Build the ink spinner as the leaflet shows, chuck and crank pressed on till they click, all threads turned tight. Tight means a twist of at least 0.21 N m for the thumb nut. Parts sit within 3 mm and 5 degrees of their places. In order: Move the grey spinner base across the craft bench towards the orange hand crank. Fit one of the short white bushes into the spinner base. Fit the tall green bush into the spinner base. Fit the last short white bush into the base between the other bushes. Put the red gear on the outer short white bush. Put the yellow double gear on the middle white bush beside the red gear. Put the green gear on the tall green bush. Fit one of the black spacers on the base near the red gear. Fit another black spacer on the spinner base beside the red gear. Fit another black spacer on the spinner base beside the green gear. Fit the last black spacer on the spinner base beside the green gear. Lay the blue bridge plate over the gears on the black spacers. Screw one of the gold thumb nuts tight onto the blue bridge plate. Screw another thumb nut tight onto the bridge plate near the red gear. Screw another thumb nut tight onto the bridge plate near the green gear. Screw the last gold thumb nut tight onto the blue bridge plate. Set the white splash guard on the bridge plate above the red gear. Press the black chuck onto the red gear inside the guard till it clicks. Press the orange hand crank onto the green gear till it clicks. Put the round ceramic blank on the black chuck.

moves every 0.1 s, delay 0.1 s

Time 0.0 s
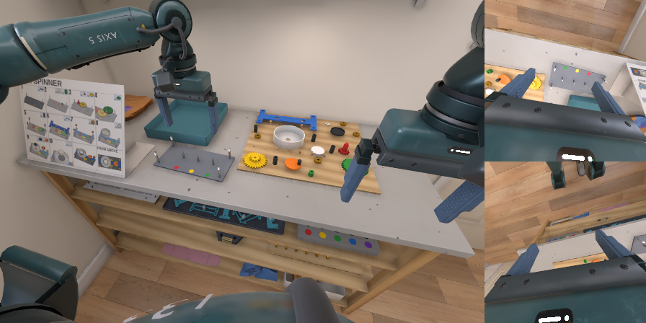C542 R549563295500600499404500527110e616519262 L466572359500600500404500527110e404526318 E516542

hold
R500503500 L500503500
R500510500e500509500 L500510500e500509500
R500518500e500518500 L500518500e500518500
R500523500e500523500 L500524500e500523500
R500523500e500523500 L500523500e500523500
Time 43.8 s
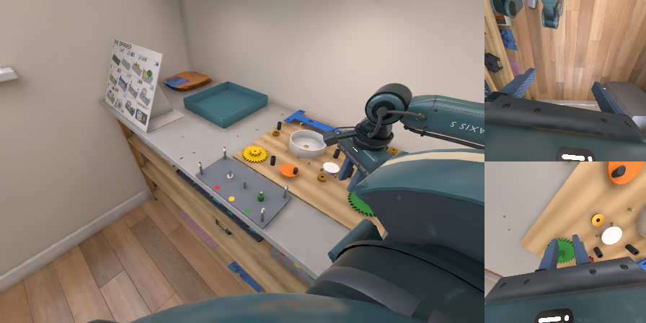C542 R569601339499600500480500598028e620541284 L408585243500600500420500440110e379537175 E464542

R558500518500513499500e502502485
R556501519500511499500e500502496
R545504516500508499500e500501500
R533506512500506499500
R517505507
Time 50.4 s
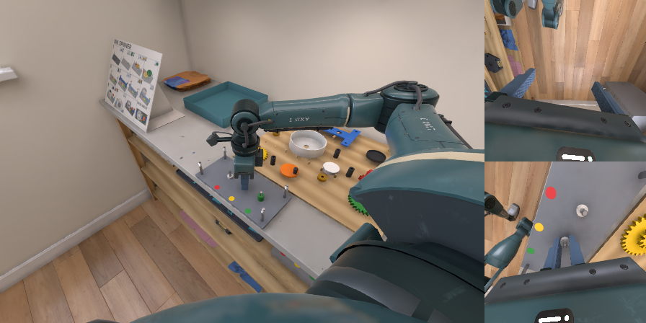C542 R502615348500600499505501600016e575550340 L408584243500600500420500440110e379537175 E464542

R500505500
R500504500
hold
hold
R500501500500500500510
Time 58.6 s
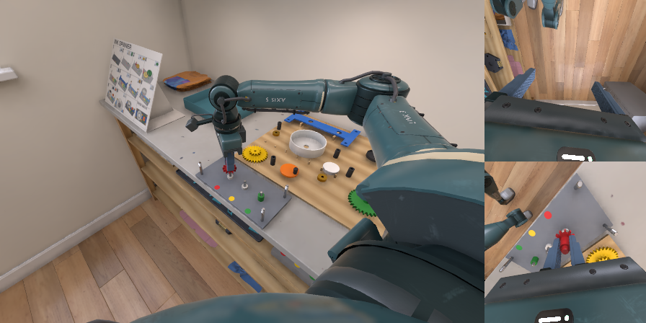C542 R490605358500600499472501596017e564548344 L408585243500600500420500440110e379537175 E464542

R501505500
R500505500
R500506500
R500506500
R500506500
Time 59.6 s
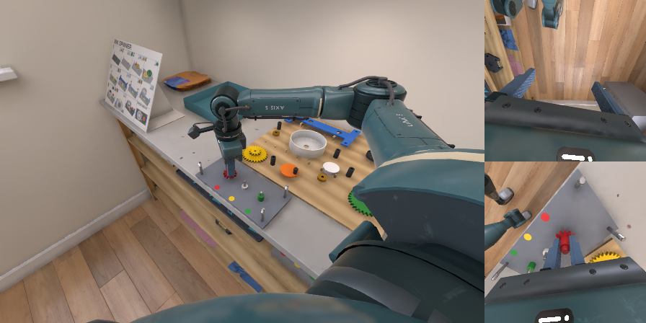C542 R491611358500600499472501596017e564550344 L408585243500600500420500440110e379537174 E464542

R500503500
hold
hold
R500500500500501500510
R500500500500501500508
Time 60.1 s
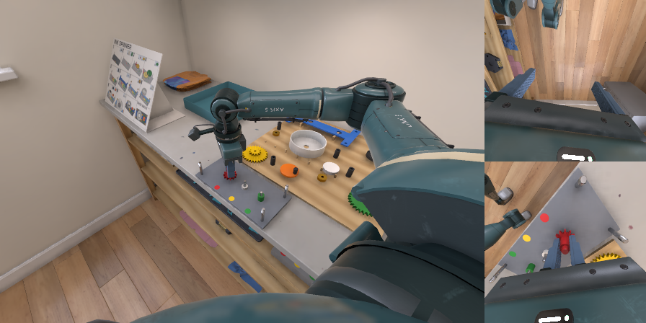C542 R491612358500600499472501596017e564550344 L408585243500600500420500440110e379537175 E464542

hold
hold
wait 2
R500485500
R504470500500499500500
R517462500501498500500
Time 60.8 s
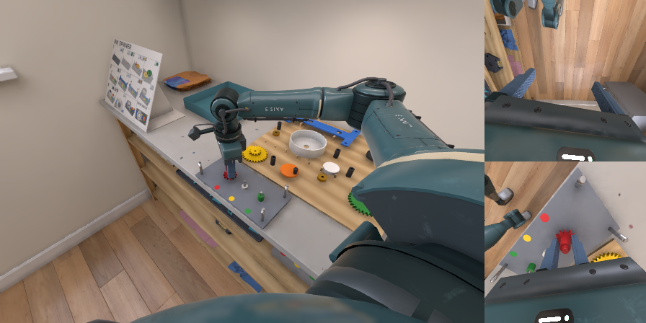C542 R491611358500600499472501596025e564550344 L408585243500600500420500440110e379537174 E464542

R533467503500497500525
R543479517500497500500
R543493533499496500500
R529500550500496500500
R514504557500497499500e488498506
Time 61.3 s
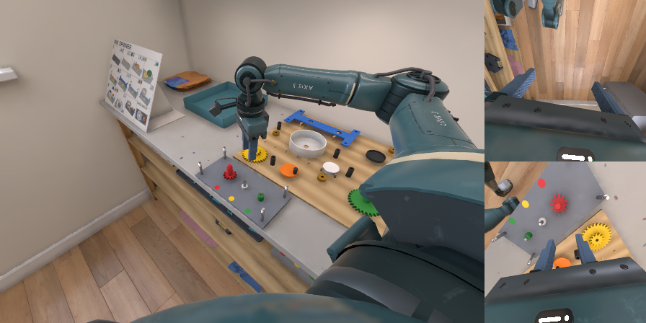C542 R507597365499600499467500595044e577545340 L408584243500600500420500440110e379537175 E464542

R504512547
R500519531
R500517515
hold
hold
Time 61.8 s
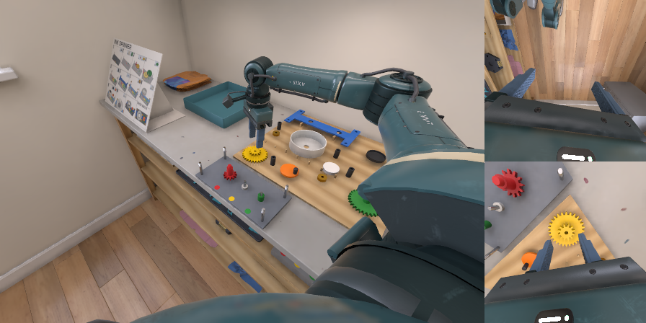C542 R510603385500600499465501594050e571547342 L408585243500600500420500440110e379537174 E464542

R499500500
hold
hold
hold
R500507500500504500500
R500513500500509500500
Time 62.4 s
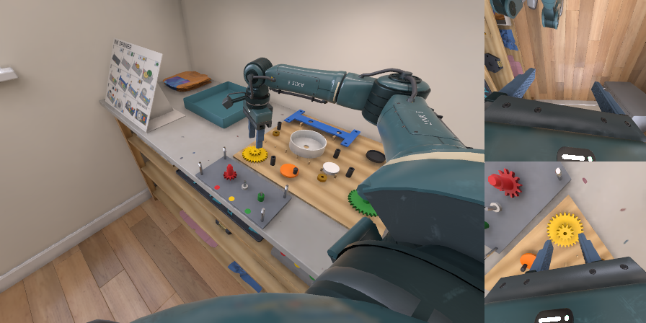C542 R510604386500600500465500594050e571547342 L408585243500600500420500440110e379537175 E464542

R500519500500514500500
R501520500500515500500
R501521500500511500500
R500517500
R500510500500502500500
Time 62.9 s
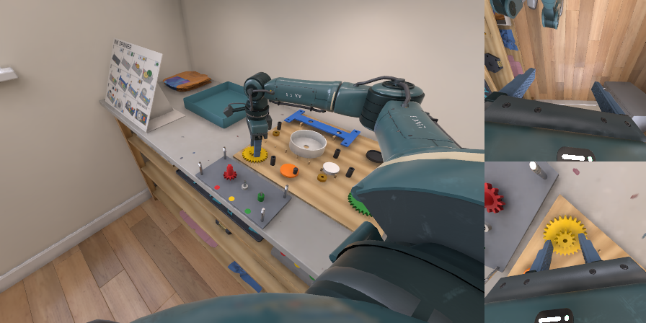C542 R510613386500600499486501599050e570550342 L408585243500600500420500440110e379537174 E464542

R500503500
hold
R500500500500500501477
hold
hold
hold
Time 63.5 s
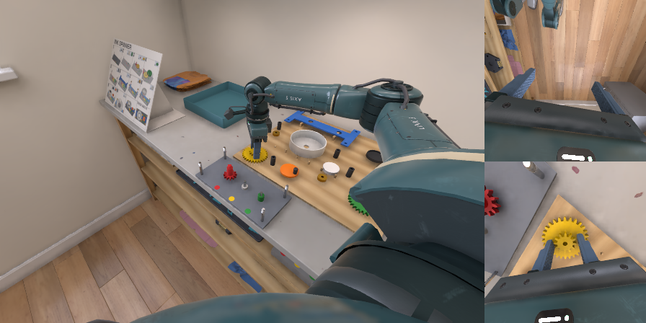C542 R510615386499600499487501599040e570551342 L408585243500600500420500440110e379537174 E464542

hold
hold
R500486499
R499472495
R497463481
R495465464
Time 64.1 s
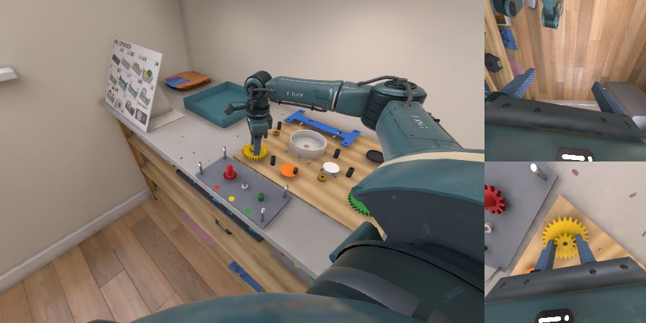C542 R510610385499600499487501599039e571549342 L408585243500600500420500440110e379537174 E464542

R493477450
R491491443
R486499440499499500500e507497497
R483503444
R485512458
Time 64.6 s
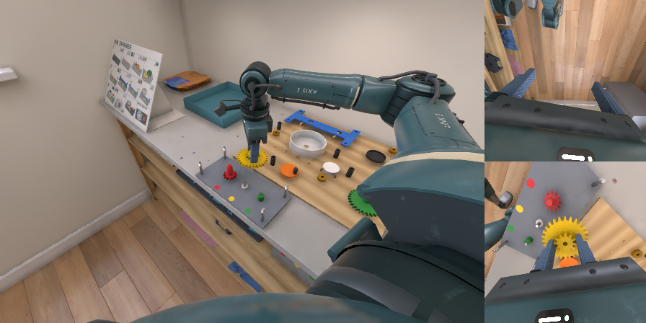C542 R506600360500600500486500599039e578546339 L408585243500600500420500440110e379537175 E464542

R489520475
R495516490
R498507497
hold
hold
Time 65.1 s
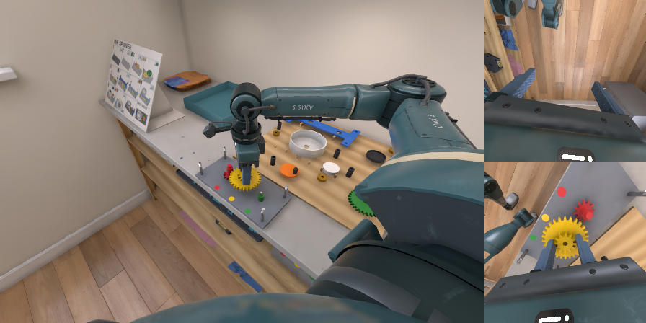C542 R502606348500600499486501599039e576548340 L408585243500600500420500440110e379537174 E464542

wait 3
R500501500
R500503500
R500505500
R500505500
R499505500
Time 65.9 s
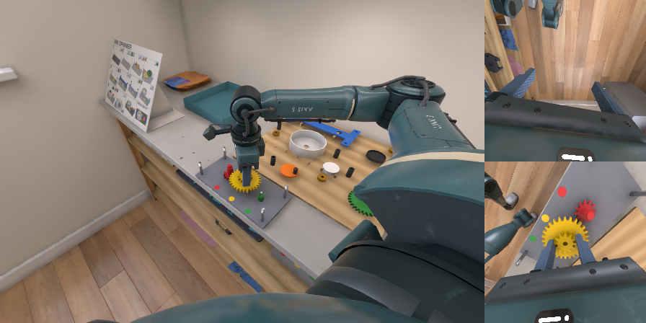C542 R502607348500600499486501599039e576548340 L408585243500600500420500440110e379537174 E464542

R499505501
R500506500
R500506500
R500506500
R500506500
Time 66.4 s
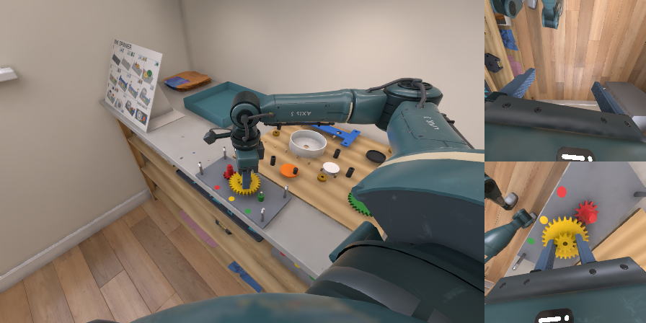C542 R502610348500600499486501599039e576549340 L408585243500600500420500440110e379537174 E464542

R500506500
R500505500
R500504500
hold
hold
